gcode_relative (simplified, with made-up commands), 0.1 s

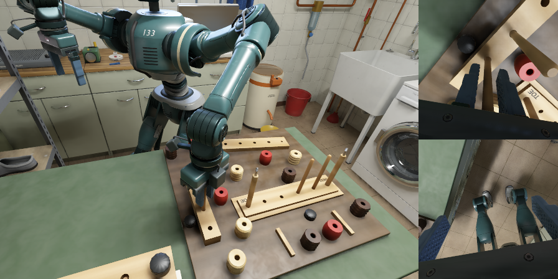R 416 21 268, 0 0 -100, 0 -100 0, 110. L 422 541 99, -1 0 -100, -99 11 1, 24. Base. Camera 706 734 544, -66 -44 -61, -58 81 4

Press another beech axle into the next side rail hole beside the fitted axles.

T2 G91 G1 X-0.8 Y0.3 Z-1.4 A0.0 B0.0 C0.0 S7.3
